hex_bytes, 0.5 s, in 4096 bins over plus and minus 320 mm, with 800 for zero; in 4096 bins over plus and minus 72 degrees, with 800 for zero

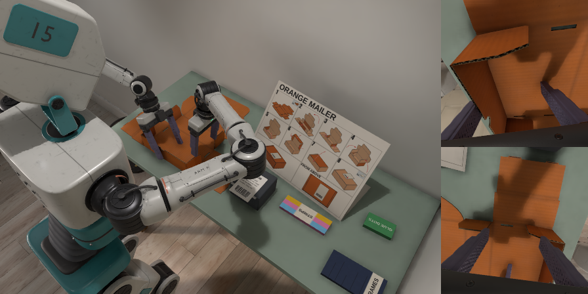R -67 977 862, -9 99 6, -63 -1 -78, 94. L -201 1038 896, 32 88 -36, 62 10 78, 97. Base. Camera 1062, -1 76 66, 100 1 0

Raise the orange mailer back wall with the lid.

81661189480180E7F643381181C81E8108077FF405800800800
